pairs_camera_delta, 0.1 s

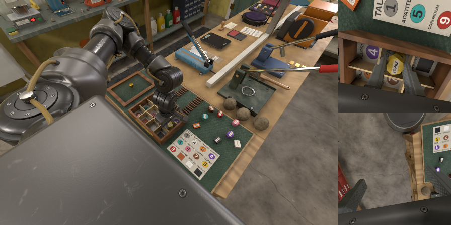R 340 157 215, 0 57 82, -74 -55 38, 110. L 1 55 716, 8 50 86, -71 64 -30, 31. Base. Head 42 55. Camera 681, 0 -57 -82

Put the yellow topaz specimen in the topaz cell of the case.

R: position x=+0 y=+0 z=+0 | L: position x=+0 y=+3 z=+5 rotation rx=-2.0 ry=-1.6 rz=+1.1 grip=-10 | base forward=+0 left=+0 turn_left=+0.0
